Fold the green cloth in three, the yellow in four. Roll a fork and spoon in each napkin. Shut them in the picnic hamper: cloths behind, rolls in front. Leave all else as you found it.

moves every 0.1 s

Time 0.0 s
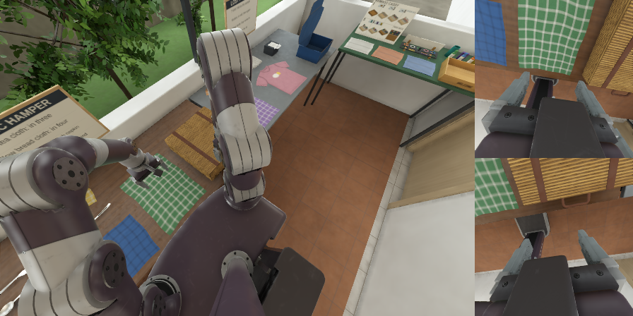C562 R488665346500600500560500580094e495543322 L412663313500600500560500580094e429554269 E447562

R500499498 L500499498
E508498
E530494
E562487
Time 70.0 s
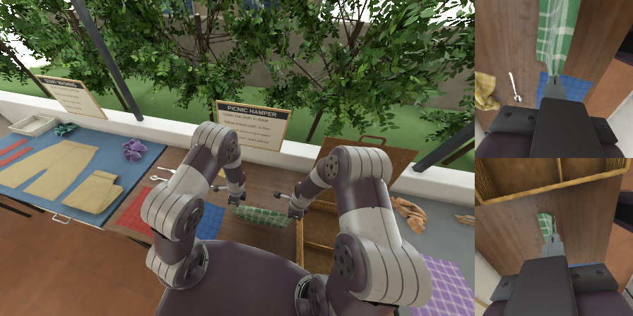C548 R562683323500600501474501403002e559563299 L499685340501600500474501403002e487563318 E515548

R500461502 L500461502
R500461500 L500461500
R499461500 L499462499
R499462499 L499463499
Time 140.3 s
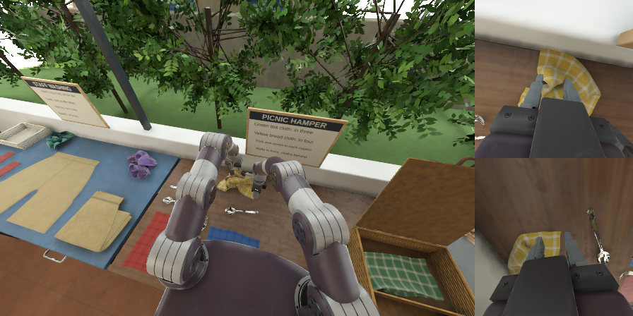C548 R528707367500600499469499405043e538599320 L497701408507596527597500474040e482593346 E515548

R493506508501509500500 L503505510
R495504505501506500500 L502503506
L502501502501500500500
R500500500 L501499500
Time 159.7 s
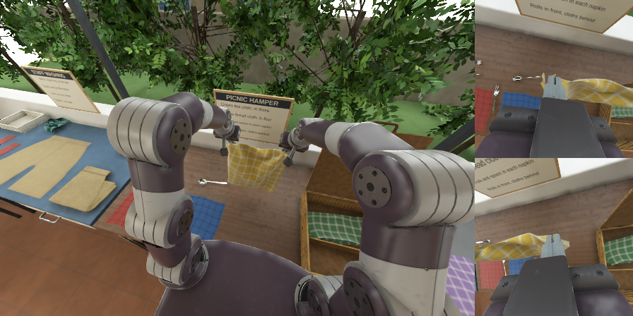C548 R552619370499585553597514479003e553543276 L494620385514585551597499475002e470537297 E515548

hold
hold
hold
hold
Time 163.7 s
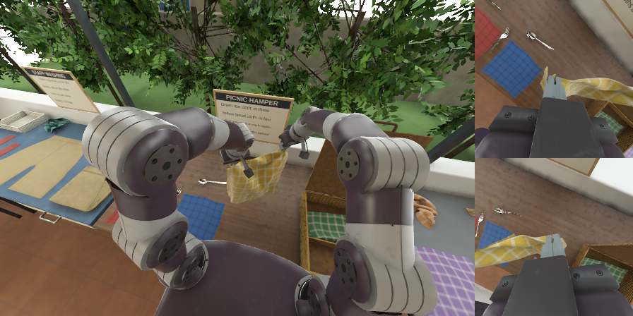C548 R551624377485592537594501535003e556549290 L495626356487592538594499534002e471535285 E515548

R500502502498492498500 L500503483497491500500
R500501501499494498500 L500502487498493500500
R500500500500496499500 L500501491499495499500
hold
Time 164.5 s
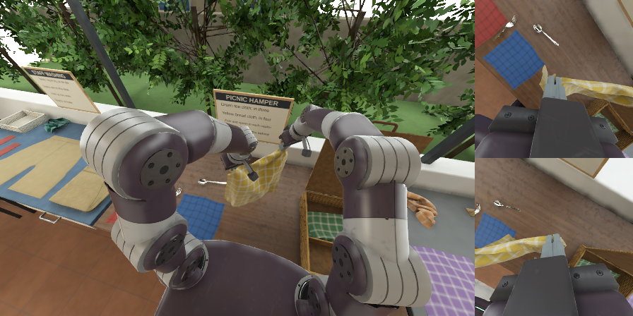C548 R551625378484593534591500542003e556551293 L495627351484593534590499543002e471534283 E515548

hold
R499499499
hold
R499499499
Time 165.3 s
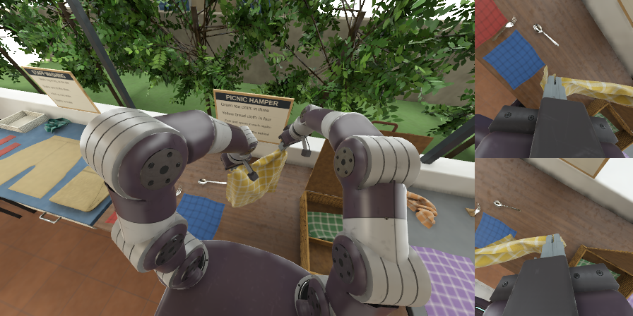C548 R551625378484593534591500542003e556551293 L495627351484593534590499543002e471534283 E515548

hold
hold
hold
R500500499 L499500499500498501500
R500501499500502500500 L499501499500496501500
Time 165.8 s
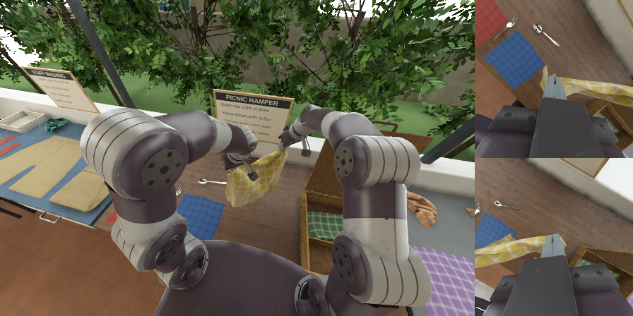C548 R551625378484593534591500542003e556551293 L495627351484593534590500543002e471535284 E515548

R501502499501505500500 L499502499501492500500
R501502500502507500500 L499503498501488500500
R501503500502509501500 L499504498502485501500
R501505500502510501500 L499504498502484502500
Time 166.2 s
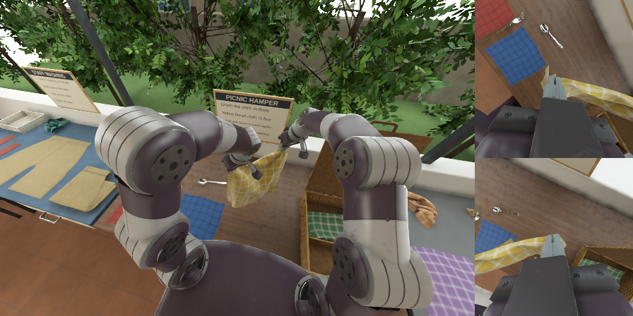C548 R552627378487592537594500533003e556550292 L494628351478592532582500557002e473535286 E515548

R502505499502509501500 L498504498502485501500
R501503499502508500500 L498504498502487501500
R500502499501506500500 L499502498501490501500
R500501499501503500500 L499501498501494501500
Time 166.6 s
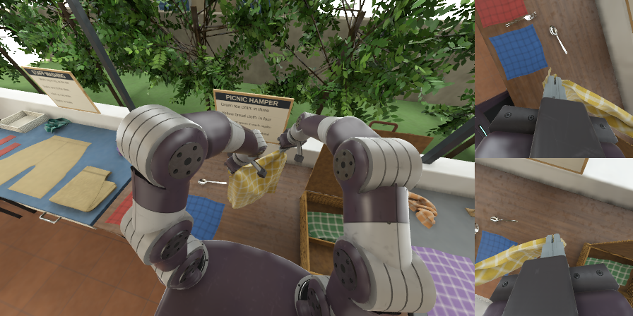C548 R552629378491591541598500522003e555550291 L494630351470591529570500572002e476537289 E515548

L499500499500497500500
R500499499500501500500
hold
hold
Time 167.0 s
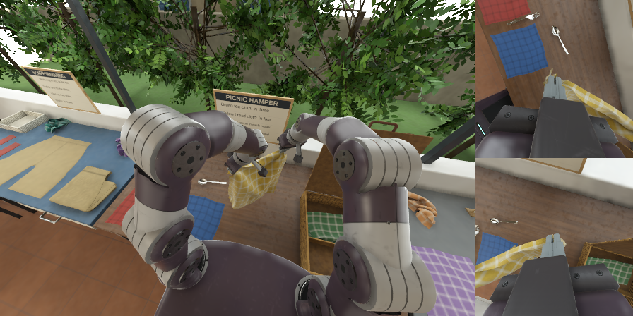C548 R552629378491591541598500521003e555550291 L494630351469591528568500573002e477537290 E515548

hold
hold
hold
L499500499
hold
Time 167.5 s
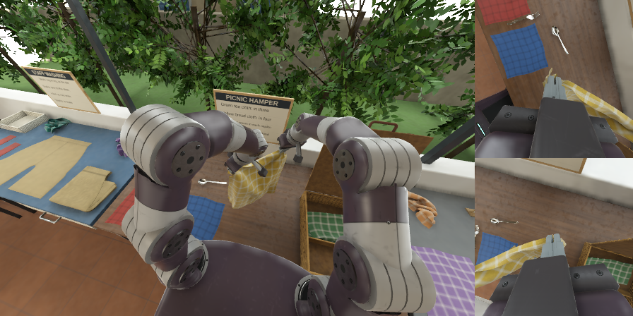C548 R552629378491591541598500521003e555550291 L494630351469591528568500573002e477537290 E515548

hold
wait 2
R500503499500499500500 L500503499500501499500
R500508499498498500500 L500507499499502498500
R500513499497497499500 L500513499498504498500
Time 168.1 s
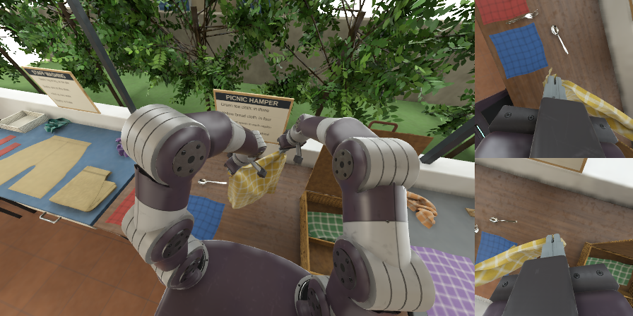C548 R552631378491591540598500522003e555551292 L494632351471591528569500572002e477537290 E515548

R500517498496497499500 L500518498497506497500
R503522491493496498500 L503521492495507495500
R506523484491496497500 L506522485493506494500
R510523476490496497500 L511523475492506493500
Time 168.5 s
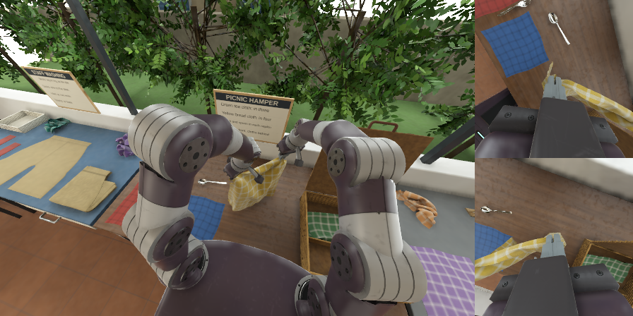C548 R554639375492595531596500527003e556554296 L495641348478595524575500566002e478538292 E515548

R514523470490496497500 L514524469491507492500
R514524469490497497500 L514524469491507492500
R513524472490497496500 L512525471491506493500
R512525474489497496500 L512525473491505494500
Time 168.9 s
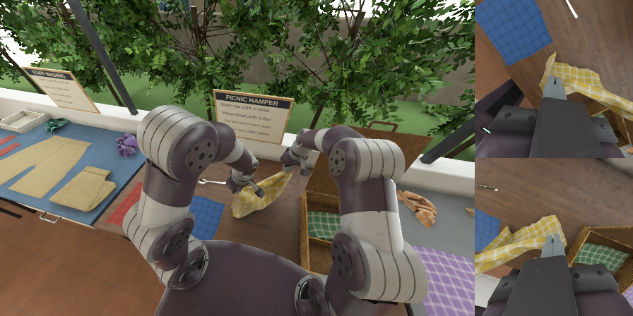C548 R559650364495599516595500532003e557556297 L500651336490599514581500559002e480539294 E515548

R511525474489497496500 L512526474490505494500
R511525474490497496500 L512525474491505493500
R512525473492497497500 L512525473492505494500
R512524474495497498500 L511524473495506496500
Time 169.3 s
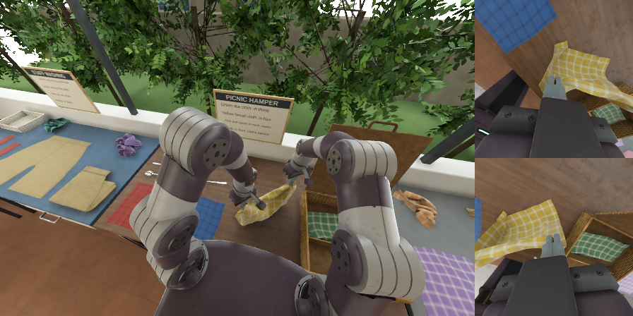C548 R564661353499600502593500536003e559559299 L505662326499600502585500553002e485543298 E515548

R512523475498497499500 L511523474497506498500
R511521475499497499500 L511522475499505499500
R510519477500497499500 L511521476500504500500
R509517480 L509517479500504499500
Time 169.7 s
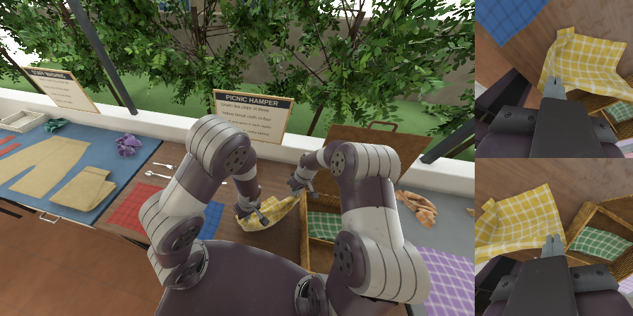C548 R568670343500600500591500540003e561561299 L510672316499600500588500547002e493548300 E515548

R507513484500498500500 L507513483500504499500
R505509488 L505509488
R503505492 L503506492500502500500
R501502495 L501503495
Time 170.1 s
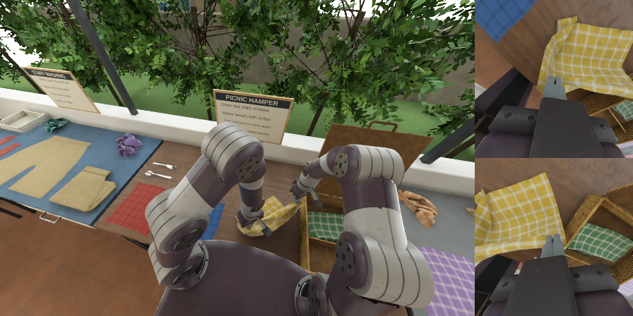C548 R571675338500600500591501542003e563562299 L512676311500600500590500543002e498551299 E515548

hold
hold
R499499500
hold
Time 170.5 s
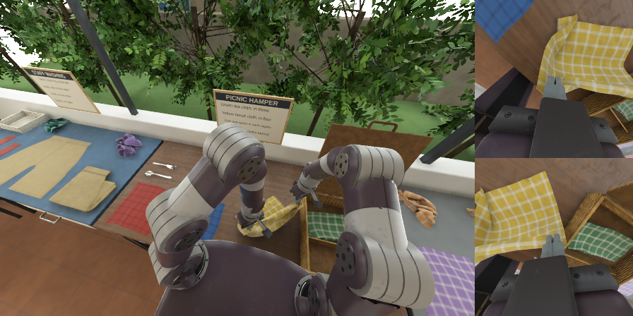C548 R571675338500600500591500542003e563562299 L512677310500600500590500543002e499551299 E515548

hold
hold
R499499500
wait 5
R498497501 L498496501
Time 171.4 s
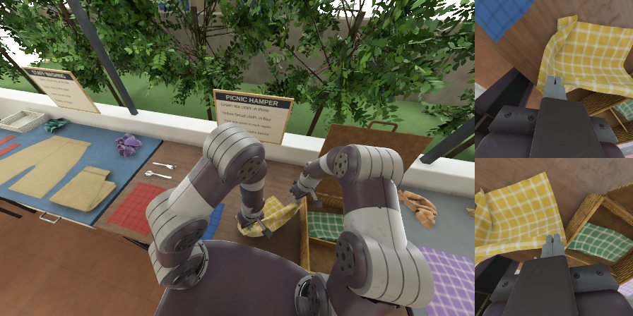C548 R571675338500600500591500542003e563562299 L512676310500600500590500543002e498551299 E515548

R496493504 L497493504500499500500
R494487508 L494488508500498500500
R491483510500501500500 L492484511500497500500
R488478513500502500500 L488478513500497500500
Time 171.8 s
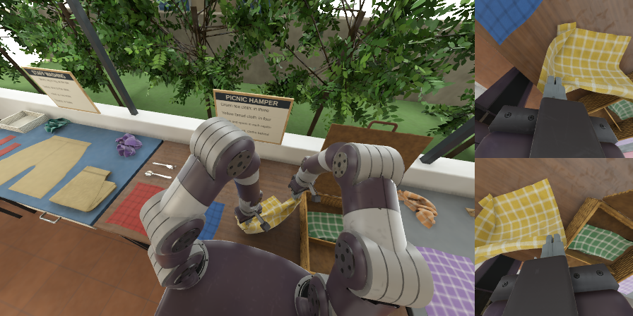C548 R568670342500600500591500541003e561560298 L510671314500600500589500545002e494548299 E515548

R485473515500503500500 L485473515500496501500
R482469514501503500500 L482470514501495501500
R480468512503503501500 L480468512503495502500
R478467510507503503500 L478467511507494505500
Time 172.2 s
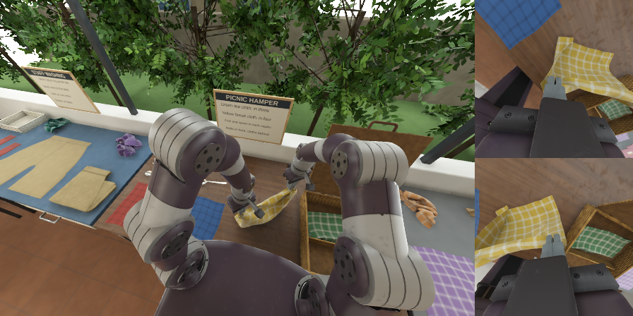C548 R561657348500600503593499537003e558555295 L503658320499600503586499551002e482541293 E515548

R477466509511504505500 L477467510510494507500
R477465509513504505500 L477466510511493508500
R477466509512504505500 L476466509511493509500
R478468507512504505500 L477467508511492509500
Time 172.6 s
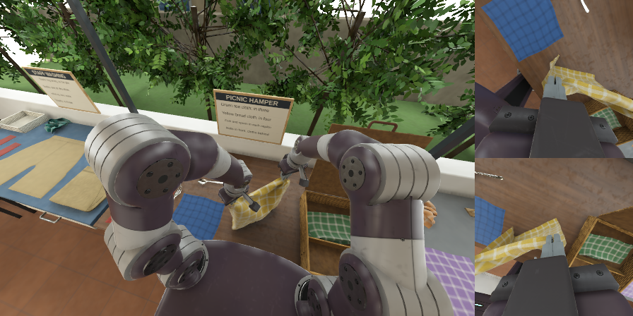C548 R552643353494598521595500531003e554548286 L493645325488598517580500559002e472535282 E515548

R480470505511504504500 L479469505511492508500
R482474501509504503500 L482474502509493507500
R485478499508504503500 L486479500507494506500
R490484499506503502500 L490485499505495505500
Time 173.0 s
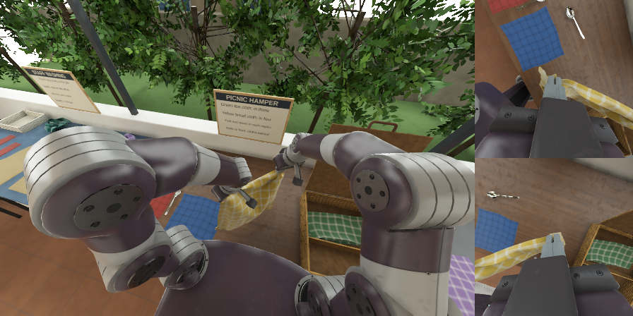C548 R545633353491594534597500526003e553543276 L486635325477594526575500567002e464534274 E515548

R494490498504501501500 L494490499503497503500
R497495499 L497494499
R499498500500500501500
R500500500 L500499500500499500500
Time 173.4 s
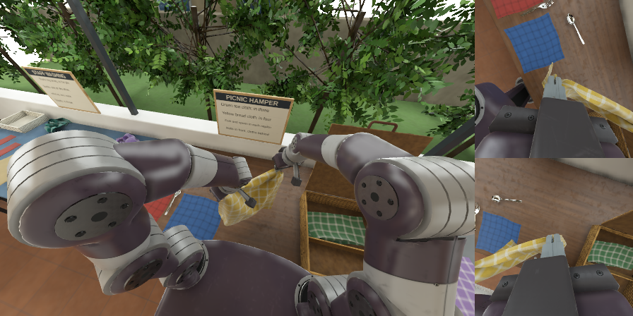C548 R543631353490593536597500525003e552542274 L485633325475593527573500568002e462534272 E515548

L500500500
hold
hold
hold
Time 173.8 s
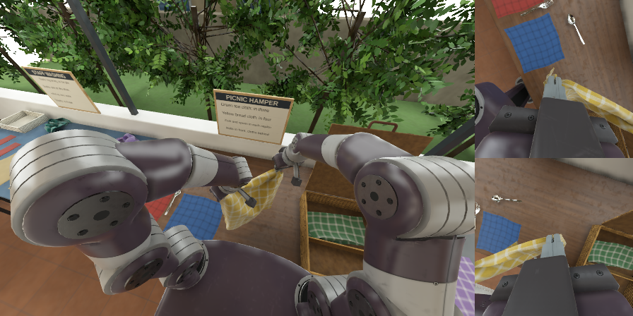C548 R543631353490593536597500525003e552542274 L485633325475593527573500568002e463534272 E515548

hold
hold
R500499499
hold
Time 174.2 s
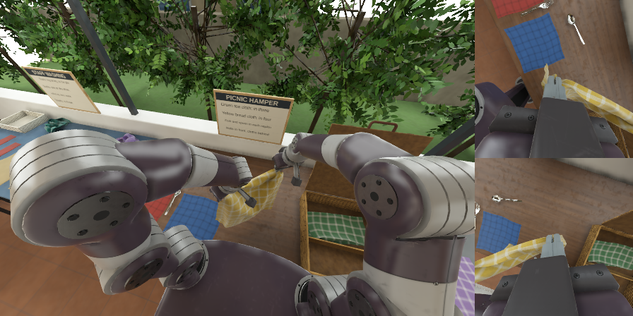C548 R543631353490593536597500525003e552542274 L485633325475593527573500568002e463534272 E515548

hold
hold
hold
hold
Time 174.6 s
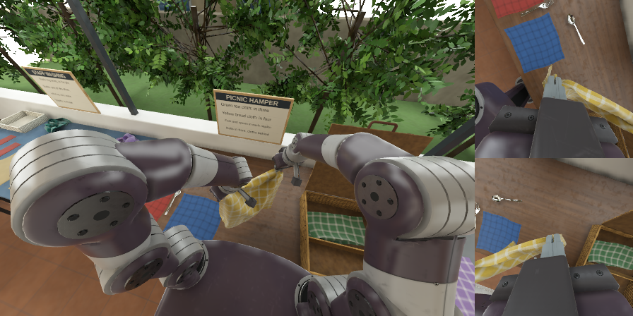C548 R543631353490593536597500525003e552542274 L485633325475593527573500568002e463534272 E515548

hold
hold
hold
hold
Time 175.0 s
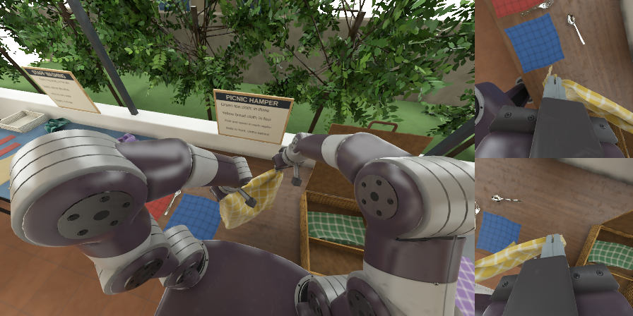C548 R543631353490593536597500525003e552542274 L485633325475593527573500568002e463534272 E515548

hold
hold
hold
hold
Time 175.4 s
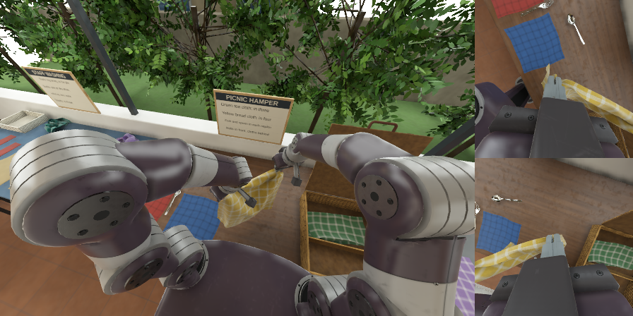C548 R543631353490593536597500525003e552542274 L485633325475593527573500568002e463534272 E515548

hold
hold
hold
hold
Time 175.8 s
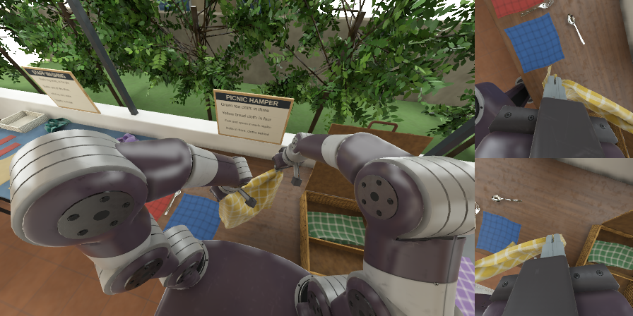C548 R543631353490593536597500525003e552542274 L485633325475593527573500568002e463534272 E515548

hold
hold
hold
hold
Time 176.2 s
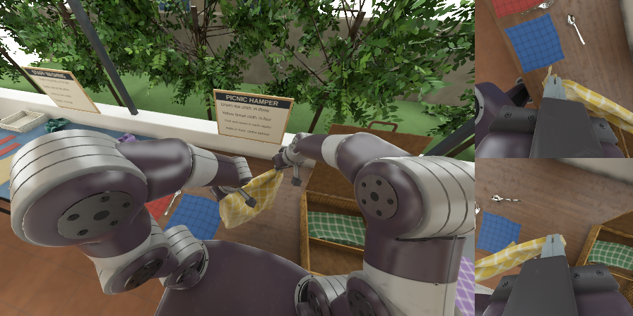C548 R543631353490593536597500525003e552542274 L485633325475593527573500568002e463534272 E515548

hold
hold
hold
R500503499 L500503499
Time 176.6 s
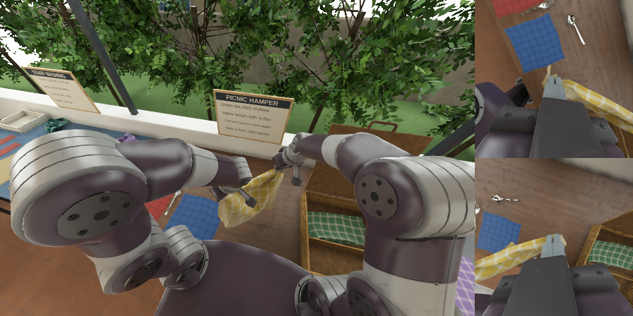C548 R543631353490593536597500525003e552542274 L485633325475593527573500568002e463534272 E515548

R500507499 L500507499
R500512500 L501512499
R501516500 L501516500
R501519500 L501519501
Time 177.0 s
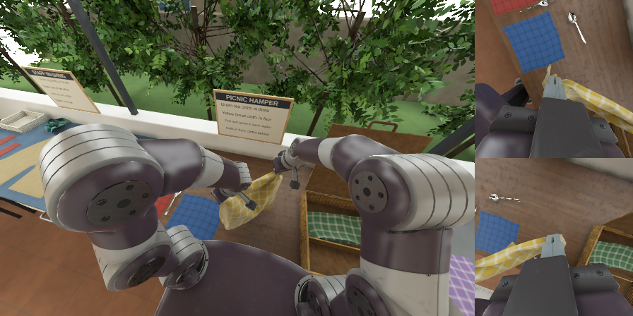C548 R544637353490593536597500525003e552544276 L485639325474593527573500569002e466534275 E515548

R502519502 L502519502
R506515505 L506514505
R510510508 L510510508
R515507514 L515506513
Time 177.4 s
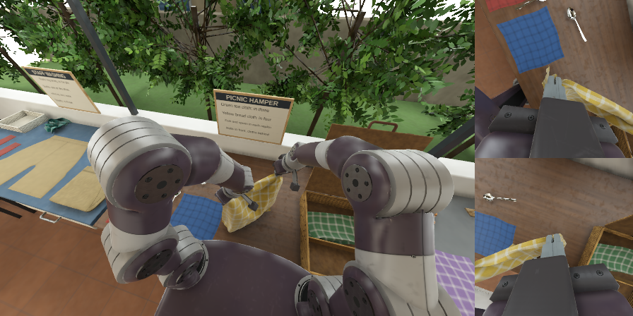C548 R547643356490593536597501525003e553547281 L488645328474593527573500569002e472536281 E515548

R518504519501501499500 L518504519
R517503522 L516502522
R513502523 L513501523
R510501523500500500500 L510500523
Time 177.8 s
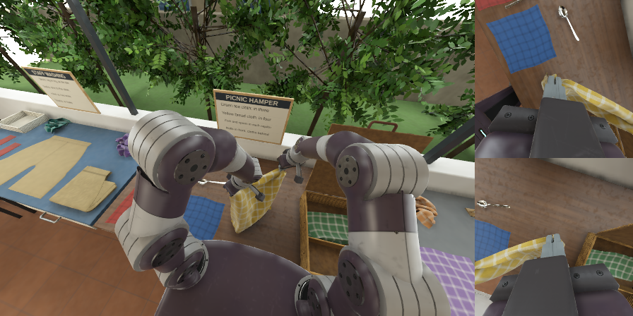C548 R553645366491593536597500525003e555551288 L494646338474593527573500569002e478538288 E515548

R508500523 L508500523501500500500
R505500522 L506500522
R503500521 L503500521
R501500519 L501500519
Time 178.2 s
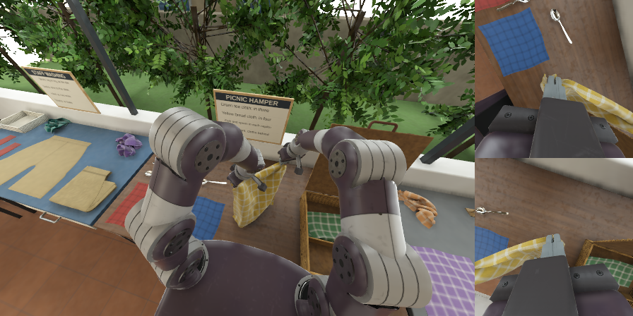C548 R555646375491593535597500525003e556555295 L497647347474593527573500569002e482541295 E515548

R499499515 L499500515
R498499510 L498499510
R498499506 L498499506
L499499503
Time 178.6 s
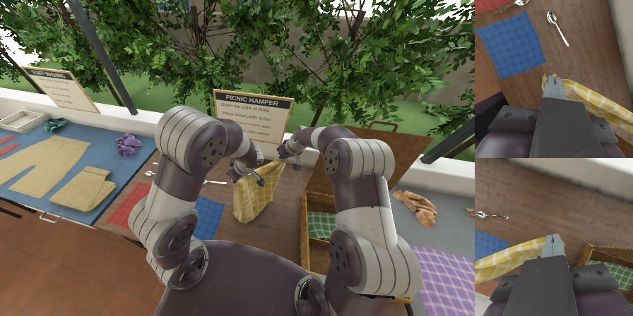C548 R555646379491593536597500525003e556558299 L496647352474593527573500568002e483542298 E515548

L500499500
R500499499
hold
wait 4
R501500496499499500500 L501500496499501499500
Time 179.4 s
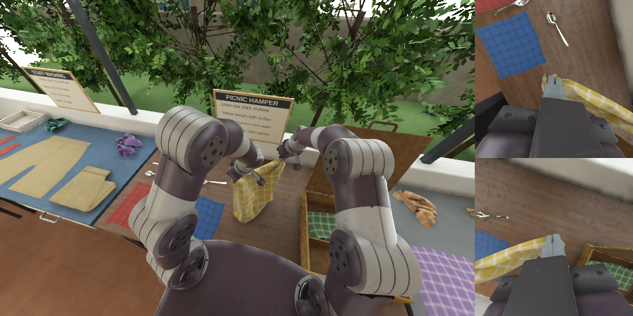C548 R555646380491593536597500525003e556558299 L496647352475593527573500568002e483542298 E515548

R503501493498499499500 L503501493498502499500
R505503489497498499500 L505503489497503498500
R507505486495498499500 L507505485496504496500
R510507481493497498500 L509508481495505495500
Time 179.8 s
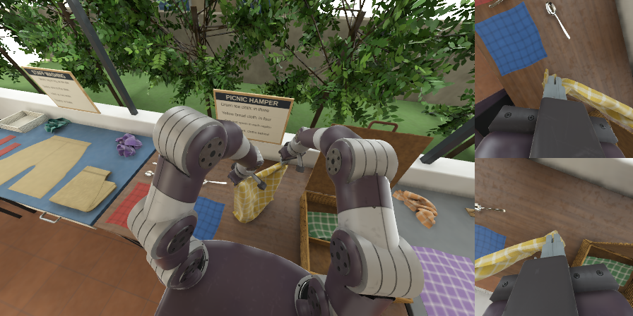C548 R557648375491595530596500527003e557557299 L499649347480595524576500565002e482542297 E515548

R511510478492496497500 L510511478493506494500
R511513476491496497500 L511513476492506494500
R510514475491497497500 L511514475492505494500
R510516475491497497500 L510516475492505494500
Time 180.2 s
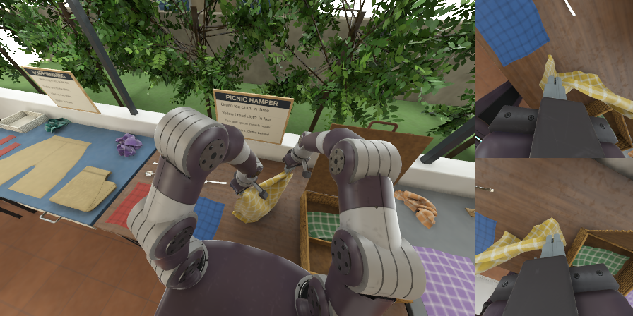C548 R562653365494598518595500532003e559558299 L503654337489598515581500558002e483542296 E515548

R509518475491497497500 L509518475492505494500
R508519476491497496500 L509519476492505494500
R508518476491497496500 L508519476492505495500
R508518476493497497500 L508518476494504496500
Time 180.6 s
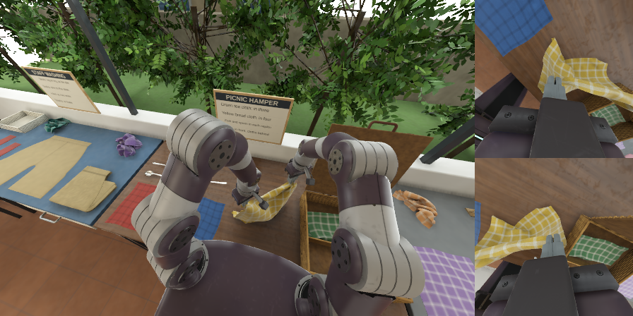C548 R566661355498600505593500537003e560560300 L507663328497600505585500552002e486544298 E515548

R508517477496498498500 L508518476496504497500
R508517477498498499500 L507518476497504498500
R508516477498498499500 L507517477498504499500
R507516478499498499500 L507517478498504499500
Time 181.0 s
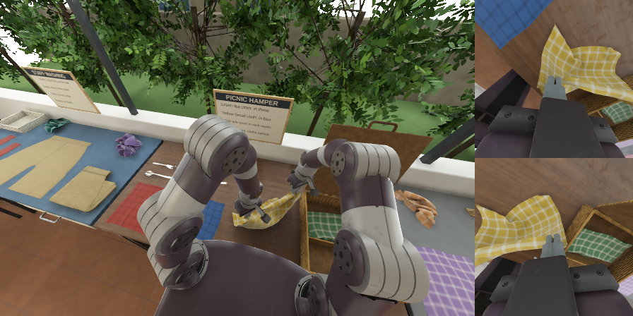C548 R569669346500600501592500540003e561561300 L510670319499600502588500548002e491547299 E515548

R506515479499498499500 L506515479499504499500
R505513482499498500500 L505513482499503499500
R504510486499498500500 L504510485499503499500
R502507490 L502507489
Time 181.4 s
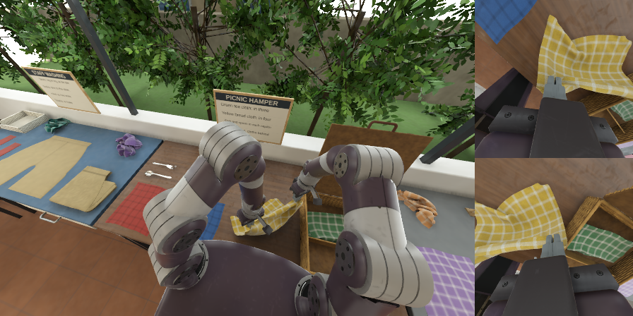C548 R571674340500600500591500542003e563562299 L513676312500600501590500543002e497551299 E515548

R501504492 L501505493499501499500
L500502496
L500500498500501500500
hold
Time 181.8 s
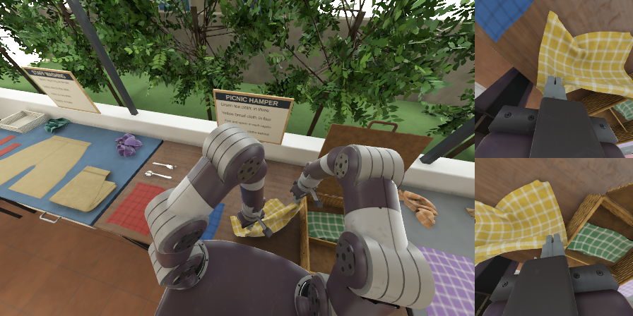C548 R571675338500600500591500542003e563562299 L513677311500600500590500543002e498552299 E515548

hold
hold
hold
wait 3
L499499500
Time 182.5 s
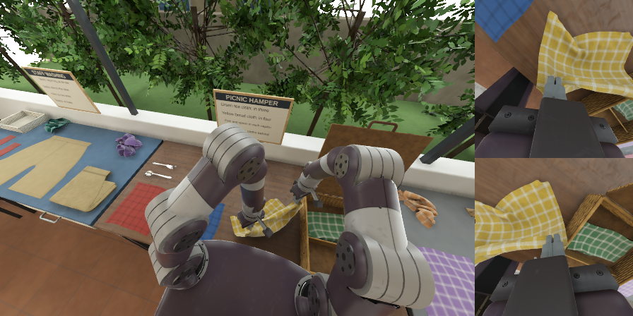C548 R571675338500600500591500542003e563562299 L513677311500600500590500543002e498552299 E515548

R499497501 L498497501
R497493504 L497493504501499500500
R494488508500501500500 L495489507501498500500
R492484511501501500500 L492484511501498501500
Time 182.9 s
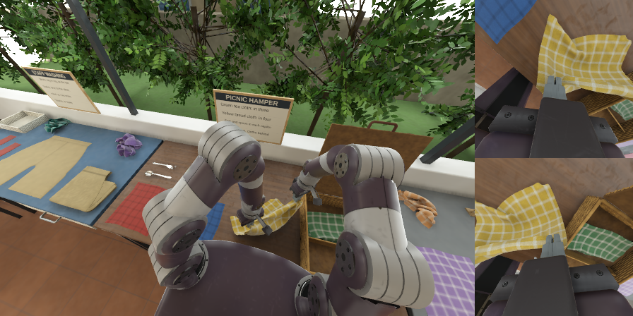C548 R570673340500600500591500542003e562561298 L512674313500600501590500544002e496550299 E515548

R490479515501502500500 L489479515501497501500
R488475518501502501500 L488476518501496501500
R486473520501502501500 L486474520501496501500
R485472521502503501500 L486472521502496501500
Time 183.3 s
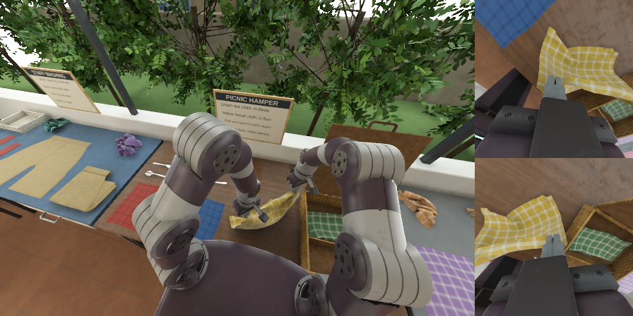C548 R566663348499600502592500539003e560558298 L508665320500600502588500548002e487544297 E515548

R484471521504503501500 L484471521503495503500
R484470521505503502500 L483470521505495504500
R484470521507503503500 L483469522507495505500
R483470521509503504500 L483469522508495506500
